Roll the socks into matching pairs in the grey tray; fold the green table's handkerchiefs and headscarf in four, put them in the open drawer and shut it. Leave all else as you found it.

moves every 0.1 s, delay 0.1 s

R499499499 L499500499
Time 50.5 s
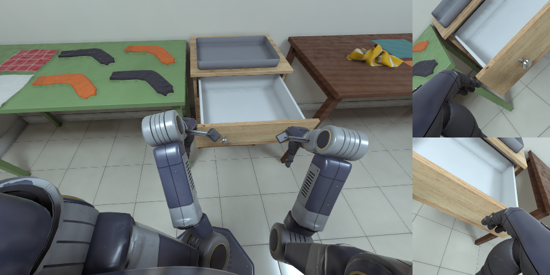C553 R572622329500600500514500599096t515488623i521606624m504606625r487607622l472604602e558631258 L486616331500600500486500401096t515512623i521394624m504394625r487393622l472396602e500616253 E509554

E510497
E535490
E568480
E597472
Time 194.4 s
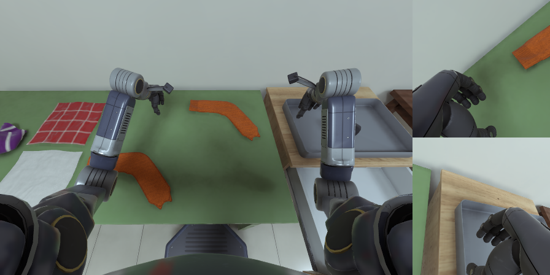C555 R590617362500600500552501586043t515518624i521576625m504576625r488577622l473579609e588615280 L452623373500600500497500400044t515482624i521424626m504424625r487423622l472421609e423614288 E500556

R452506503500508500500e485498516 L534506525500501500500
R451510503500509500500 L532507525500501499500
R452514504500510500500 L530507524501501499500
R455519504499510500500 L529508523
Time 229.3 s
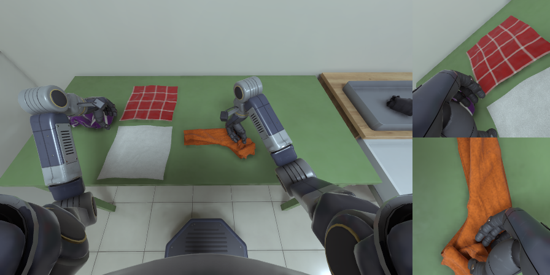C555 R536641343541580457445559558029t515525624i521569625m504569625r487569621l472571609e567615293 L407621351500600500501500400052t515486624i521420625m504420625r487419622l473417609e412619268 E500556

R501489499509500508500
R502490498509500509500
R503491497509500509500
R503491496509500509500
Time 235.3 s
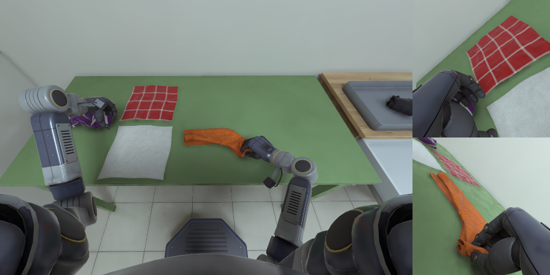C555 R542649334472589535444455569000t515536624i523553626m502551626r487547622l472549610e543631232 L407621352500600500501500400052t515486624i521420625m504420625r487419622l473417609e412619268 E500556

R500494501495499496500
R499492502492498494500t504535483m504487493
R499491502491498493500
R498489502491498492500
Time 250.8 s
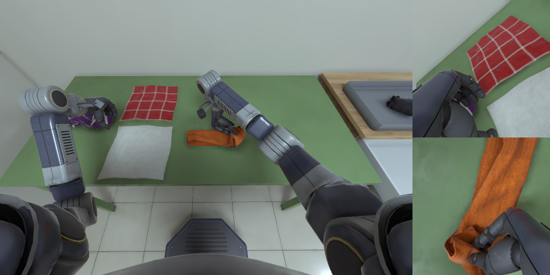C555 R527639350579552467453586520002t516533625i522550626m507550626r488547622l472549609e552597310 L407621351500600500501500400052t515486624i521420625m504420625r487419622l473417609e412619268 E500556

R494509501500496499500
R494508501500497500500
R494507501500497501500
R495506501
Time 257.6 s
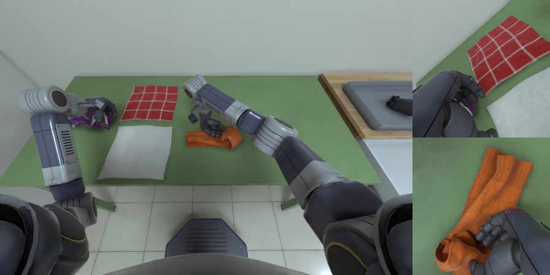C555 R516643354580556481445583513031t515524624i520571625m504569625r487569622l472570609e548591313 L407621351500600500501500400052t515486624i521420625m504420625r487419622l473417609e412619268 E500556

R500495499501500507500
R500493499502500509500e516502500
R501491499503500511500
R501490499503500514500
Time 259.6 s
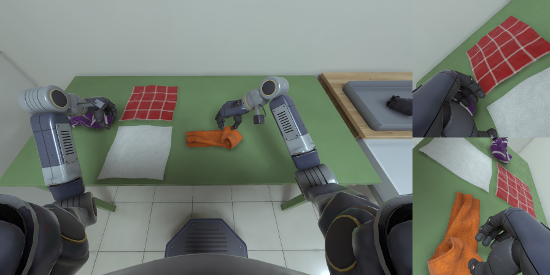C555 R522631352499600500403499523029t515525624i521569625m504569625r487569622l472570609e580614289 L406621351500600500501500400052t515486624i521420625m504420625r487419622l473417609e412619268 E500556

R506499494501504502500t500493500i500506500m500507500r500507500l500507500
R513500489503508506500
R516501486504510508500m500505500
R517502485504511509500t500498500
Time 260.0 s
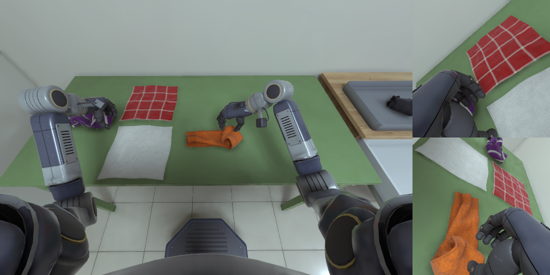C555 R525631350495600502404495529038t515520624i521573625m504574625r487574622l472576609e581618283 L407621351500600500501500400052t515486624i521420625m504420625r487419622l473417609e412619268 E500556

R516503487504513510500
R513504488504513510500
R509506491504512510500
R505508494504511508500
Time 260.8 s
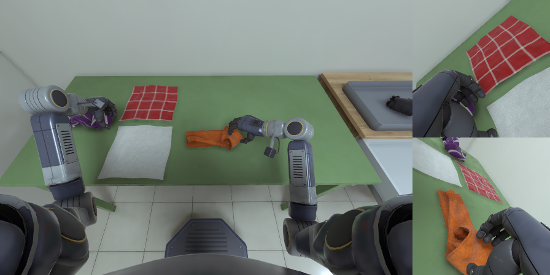C555 R532638344474595518422468554042t515518624i521575625m504575625r487576622l472577609e568631255 L407621352500600500501500400052t515486624i521420625m504420625r487419622l473417609e412619268 E500556

R499520499501502501500
R499518499501502501500
R499510500
hold
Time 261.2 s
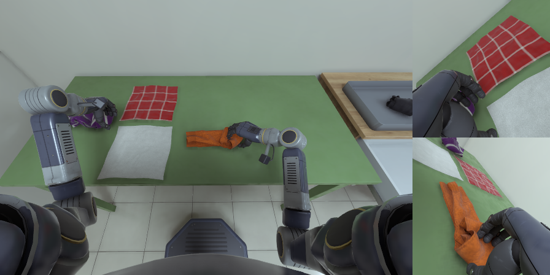C555 R531647345473594520425466557042t515518624i521575625m504575625r487576622l472577609e563633250 L406621352500600500501500400052t515486624i521420625m504420625r487419622l473417609e412619268 E500556

R500500499
hold
Rt500505500i500497500m500496500r500496500l501496500
R500500499i500496500m500495500r500495500l500495500
R499500500t500505500i500496500m500495500r500495500l500495500
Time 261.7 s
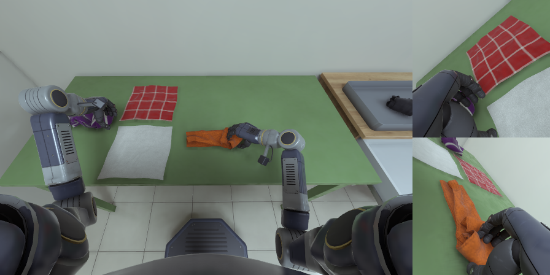C555 R531647345473594521425466557038t515521624i521573625m504573625r487574622l472575609e562633250 L406621352500600500501500400052t515486624i521420625m504420625r487419622l473417609e412619268 E500556

R499501500t500504500i500496500m500495500r500495500l500495500
R499501500t500504500i500496500m500495500r500495500l500495500
R499501500t500504500i500496500m500495500r500495500l500495500
R499500500t500504500i500496500m500494500r500495500l500495500
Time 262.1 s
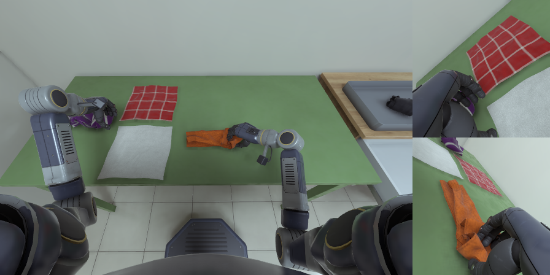C555 R530648345473594521425466557027t515526624i521568625m504567626r487567622l472569609e562633250 L407621352500600500501500400052t515486624i521420625m504420625r487419622l473417609e412619268 E500556

R499500501t500504500i500496500m500494500r500495500l500495500
R499501501t500504500i500496500m500494499r500495500l500494500
R499501500t500504500i500496500m500494499r500495500l500494500
R499501500t500504500i500496500m500494499r500495500l500494500
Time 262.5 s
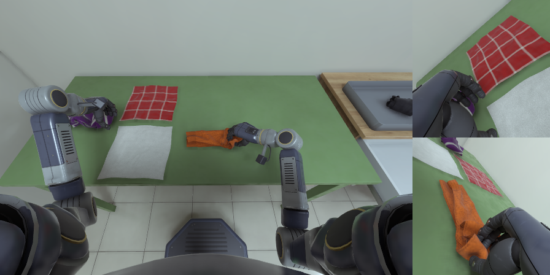C555 R530648346473594521425466557018t515530624i521564625m504562626r487562622l472562609e563633250 L407621352500600500501500400052t515486624i521420625m504420625r487419622l473417609e412619268 E500556

R499502500t500505500i500496500m500494500r500494500l501494500
R500502500t500505500i500495500m500494500r500494500l501494500
R500502500t500506500i500495500m500494499r500494500l500494500
R500503500t500507500i500494500m500499499r500494500l500494500
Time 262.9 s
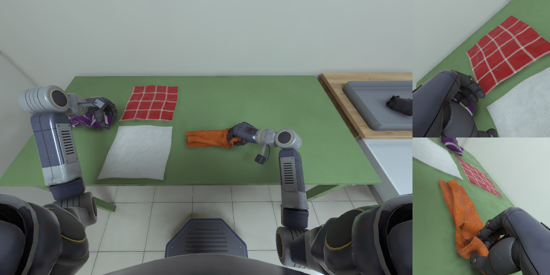C555 R529648347473594521425465557011t515533625i521560626m504558627r487555622l473555609e563633251 L407621352500600500501500400052t515486624i521420625m504420625r487419622l473417609e412619268 E500556

R500503500t500508500i500493500r500494499l500495500
Rt500509499i500492499m500500499r500494499
Rt500505499i500491499
Rt501512496i500492497m500497499r501499500l500502500
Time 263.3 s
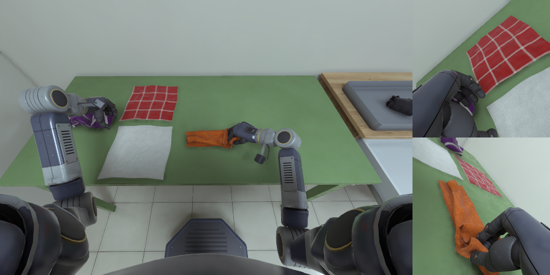C555 R529648347472594521425465557006t515536626i521556627m504558625r487549622l472549610e563633251 L407621352500600500501500400052t515486624i521420625m504420625r487419622l473417609e412619268 E500556

Rt502525491i499485495m500494498l500502500
Rt504536483i498480491m501491496
Rt504537481i497477490m501490496
Rt505536481r500499499
hold
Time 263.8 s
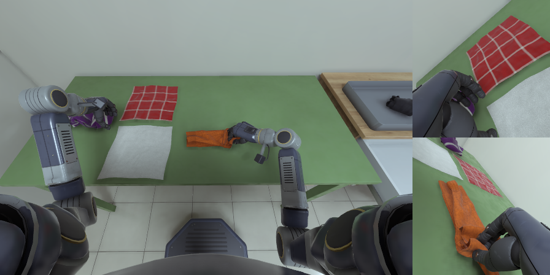C555 R529648347472594521425465557001t514541625i519556627m504557625r488550622l472551609e563633251 L407621352500600500501500400052t515486624i521420625m504420625r487419622l473417609e412619268 E500556

hold
Rt505534482l500499500
hold
R500499499498498497500
R499495500495497494500
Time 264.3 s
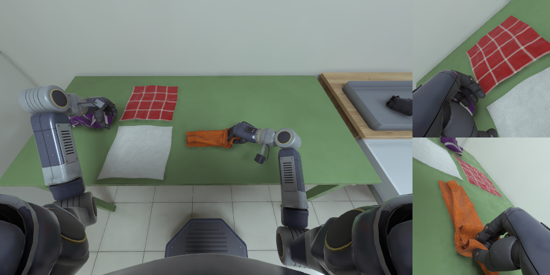C555 R529648347473594521425466557000t514542624i522556627m504557626r487550622l472550610e563633251 L407621352500600500501500400052t515486624i521420625m504420625r487419622l473417609e412619268 E500556

R498492501494496492500
R498489502494495491500
R497487502494495490500
R497487502493495490500
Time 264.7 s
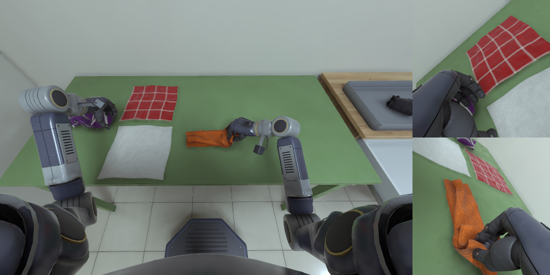C555 R528644347484598511418481554000t514542624i522556627m504557626r488549621l472550610e570630259 L406621352500600500501500400052t515486624i521420625m504420625r487419622l473417609e412619268 E500556

R496489501493494490500
R495490501493494489500
R494490502494493487500e513480536
R494490502495493487500
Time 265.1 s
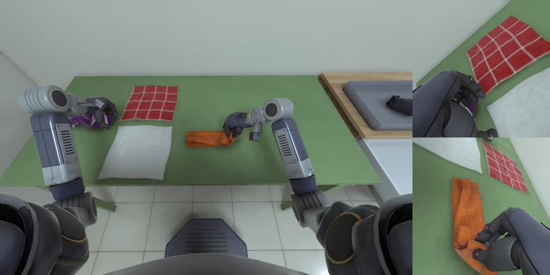C555 R527640348501600500412501547000t514542624i522556627m504557625r488549621l472550610e576624274 L406621351500600500501500400052t515486624i521420625m504420625r487419622l473417609e412619268 E500556

R493491502495493487500
R492492502494492486500
R491492502494492485500
R490493501494492485500
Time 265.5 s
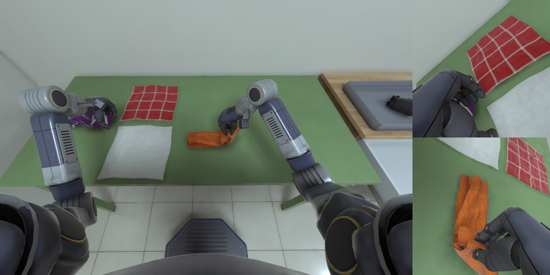C555 R524636349523597493410524535000t514542624i522556627m504556625r488549621l472550610e578615289 L406621351500600500501500400052t515486624i521420625m504420625r487419622l473417609e412619268 E500556

R490495501494492486500
R489498502494492486500
R488500501496492485500
R487502501498492485500
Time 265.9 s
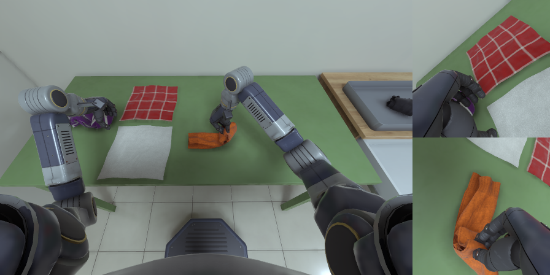C555 R520634350546588489415547521000t514542624i522556627m504556625r488549621l472550610e572605302 L407621351500600500501500400052t515486624i521420625m504420625r487419622l473417609e412619268 E500556

R486504501498491485500
R485506500498491485500
R484507500498492486500
R485508500498492487500
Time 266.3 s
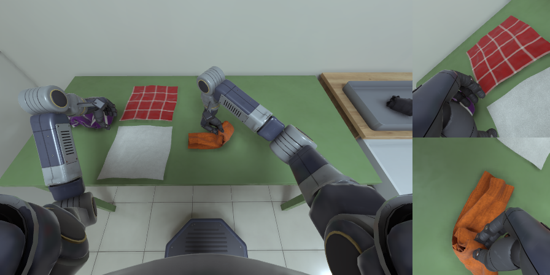C555 R514636350567574493426567508000t514542624i522556627m504556625r488549621l472550610e561597310 L407621351500600500501500400052t515486624i521420625m504420625r487419622l473417609e412619268 E500556

R487508499499493489500
R488508498500494492500
R489508498500496494500
R491509499500497495500
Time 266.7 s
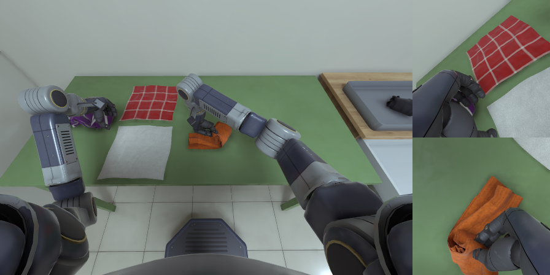C555 R509639351578563499437578501000t514542624i522556627m504556625r488549621l472550610e550593312 L407621351500600500501500400052t515486624i521420625m504420625r487419622l473417609e412619268 E500556

R492510499500497496500
R492510499500497497500
R493509498501498497500
R494508498501498498500
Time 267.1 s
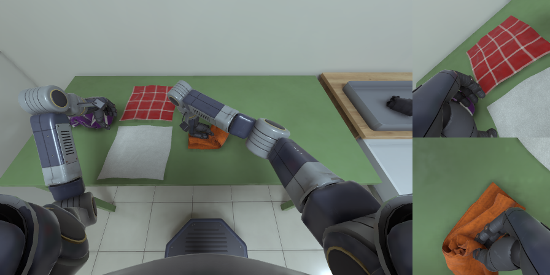C555 R505643351582557503443582498000t514542624i522556627m504556625r488549621l472550610e542592312 L407621351500600500501500400052t515486624i521420625m504420625r487419622l473417609e412619268 E500556

R496505499500499499500
R500502499
R501500499
hold
hold
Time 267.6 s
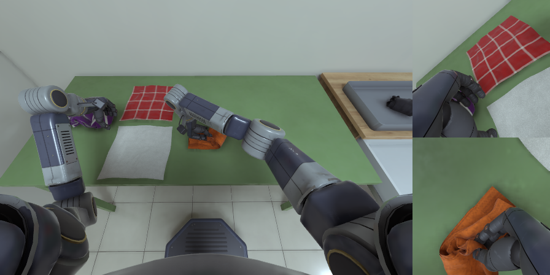C555 R503646351583556504444583498000t514542624i522556627m504556625r488549621l472550610e539592311 L407621351500600500501500400052t515486624i521420625m504420625r487419622l473417609e412619268 E500556

hold
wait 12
R501500496500498500500
R501501493500497500500
R501501492500497500500
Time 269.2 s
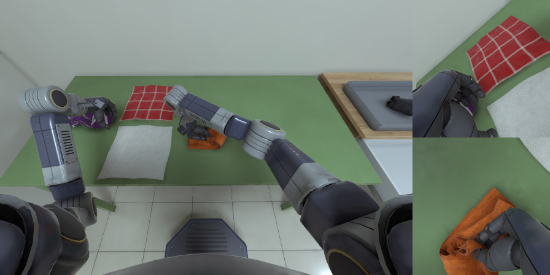C555 R503646350583556505444583496000t514542624i522556627m504556625r488549621l472550610e540592311 L407621351500600500501500400052t515486624i521420625m504420625r487419622l473417609e412619268 E500556

R501501493500497500500
R501501495500498500500
hold
hold
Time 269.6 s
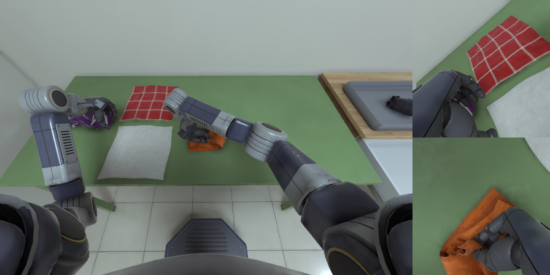C555 R503646348582556508444583495000t514542624i522556627m504556625r488549621l472550610e541594311 L407621351500600500501500400052t515486624i521420625m504420625r487419622l473417609e412619268 E500556

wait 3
R500497499500500502500t505530484i497480491m500492496r500501500l500502500
R499494499500500503500t503514493i498493496m500500498r499508501l499505500
R498493499500500503500t501492499i498507499m500509500r500513501l499516500
R498494499500500504500t500482500i497513499m500512500r500515500l500518500
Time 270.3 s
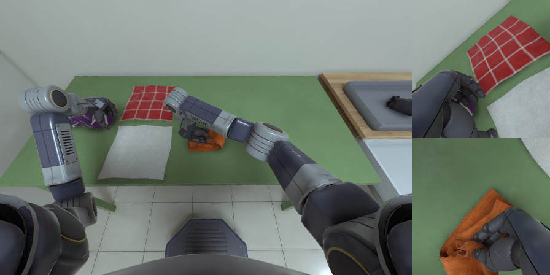C555 R503645348581558508442582495000t515543624i526555626m504557625r487551621l472552609e542594311 L407621351500600500501500400052t515486624i521420625m504420625r487419622l473417609e412619268 E500556

R499495499500500504500t502479502i498513499m500511501l501512500
R499495499499500503500i498509499m500506500r500508500l501507500e504496502
R498495499499500503500t500496500i499503500m500501500r500505500
R499496499500500504500
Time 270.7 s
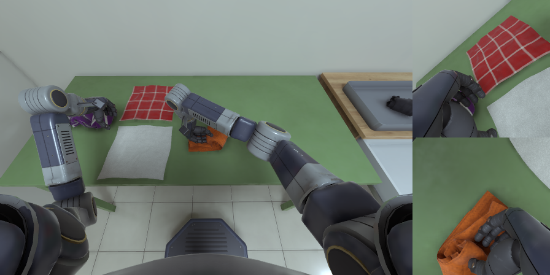C555 R501643348578562508438578494030t515524625i521569625m504569625r487566622l472568610e544594311 L407621351500600500501500400052t515486624i521420625m504420625r487419622l473417609e412619268 E500556

R499497499500500504500i500499500
R500498499500500504500t500501500i500499500
R500495499500500506500
R500493498499500509500
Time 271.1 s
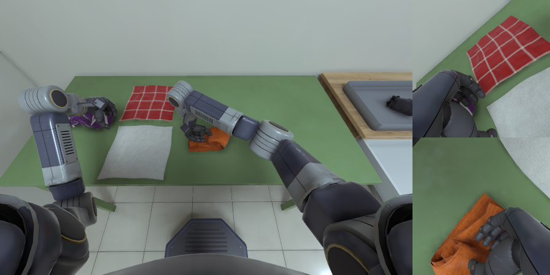C555 R500642348574567507433574494029t515525624i521569625m504568625r487569622l472570610e546594312 L407621351500600500501500400052t515486624i521420625m504420625r487419622l473417609e412619268 E500556

R500491499499500511500
R501490499499500512500
R502490499499500514500
R502490499498500515500
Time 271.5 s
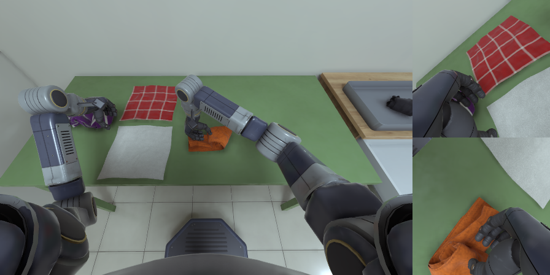C555 R499639347562578506422563492028t515525624i521568625m504568625r487569622l472570610e552596311 L407621351500600500501500400052t515486624i521420625m504420625r487419622l473417609e412619268 E500556

R503489499498500515500
R505489499499500516500
R507490500499500516500
R509490500498500516500
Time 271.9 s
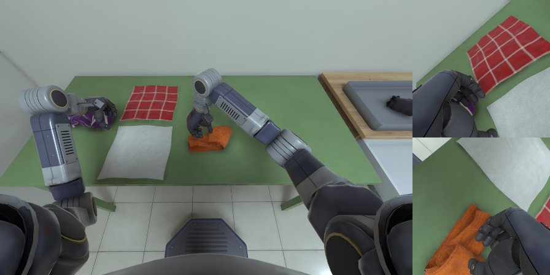C555 R499635347542591504410542491028t515525624i521568625m504568625r487569622l472570610e560601308 L407621351500600500501500400052t515486624i521420625m504420625r487419622l473417609e412619268 E500556

R511491500498500516500
R513492500499500515500
R513493500499500514500
R513494500499500513500
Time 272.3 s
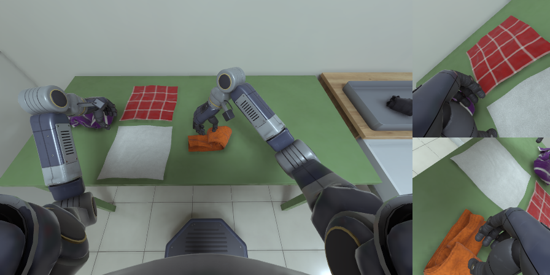C555 R503631348519598502402519490028t515525624i521568625m504568625r487569622l472570610e567606302 L407621351500600500501500400052t515486624i521420625m504420625r487419622l473417609e412619268 E500556

R512495500499500511500
R511496500499500509500
R507497500499500505500
hold
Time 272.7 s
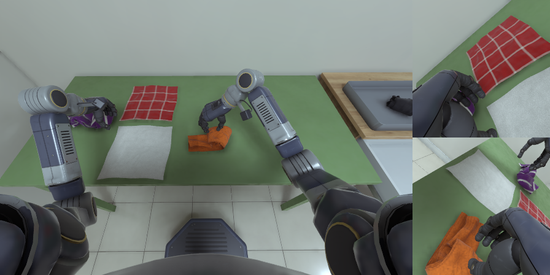C555 R507629348501600501401501490028t515525624i521568625m504568625r487569622l472570610e571610297 L406621351500600500501500400052t515486624i521420625m504420625r487419622l473417609e412619268 E500556

hold
hold
hold
R507500499500503503500t500495500i500505500m500505500r500505500l500505500e507503495
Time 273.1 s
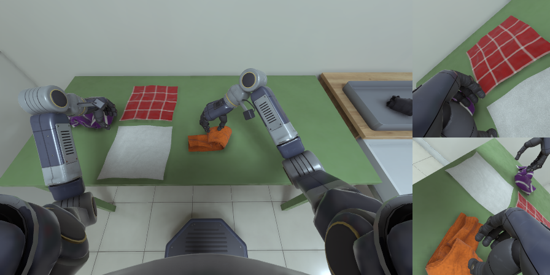C555 R508629348500600500400500490028t515525624i521568625m504568625r487569622l472570610e571610297 L407621351500600500501500400052t515486624i521420625m504420625r487419622l473417609e412619268 E500556

R514500499501506506500t500487500i500513500m500513500r500512500l501512499
R518501500501507508500t500484500i500516500m500516500r500516500l501514500
R519502500501508509500
R518504500500510509500
